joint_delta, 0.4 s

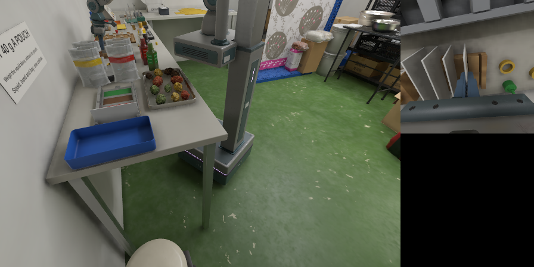R joints -20 70 17 54 -14 49 -20, 688 346 877, 10 14 -99, -81 59 0, 2. Torso joints 601. Base. Camera -574 931 1236, 46 -59 -66, -78 -62 0

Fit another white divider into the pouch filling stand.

R502458504512506530501498
